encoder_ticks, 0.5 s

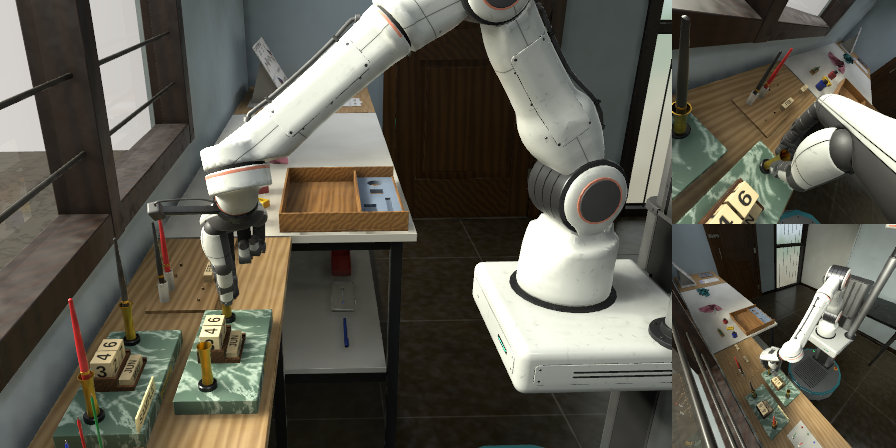R joints -12 25 104 -64 69 95, 630 -17 85, -1 -1 -100, 26 -97 1, 4, tips 23 52 177, 26 82 178, 9 73 181, -14 59 88, -31 58 79. Torso joints 478. Base. Camera 458 904 592, -2 -92 -39, -100 2 -1
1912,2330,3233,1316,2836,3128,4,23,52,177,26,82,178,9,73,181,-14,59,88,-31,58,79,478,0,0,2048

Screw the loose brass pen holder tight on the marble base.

1911,2332,3231,1317,2836,3130,5,31,51,176,31,87,179,2,70,178,-14,59,87,-31,58,79,478,0,0,2048
